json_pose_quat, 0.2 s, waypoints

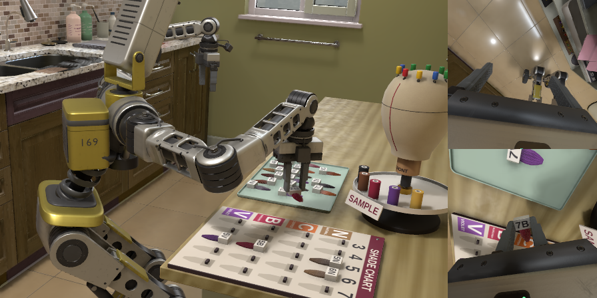R 390 -389 74, 1 0 -100, 99 -14 1, 29. L 405 343 180, 0 0 -100, 0 -100 0, 110. Base. Camera -238 -1503 568, 35 89 -31, 94 -35 5
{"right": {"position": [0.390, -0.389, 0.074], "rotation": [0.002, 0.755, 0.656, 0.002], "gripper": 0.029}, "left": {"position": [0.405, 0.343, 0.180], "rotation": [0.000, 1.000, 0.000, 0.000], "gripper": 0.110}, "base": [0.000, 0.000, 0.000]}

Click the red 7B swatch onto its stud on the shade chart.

{"right": {"position": [0.342, -0.435, 0.074], "rotation": [0.002, 0.875, 0.485, 0.002], "gripper": 0.000}}
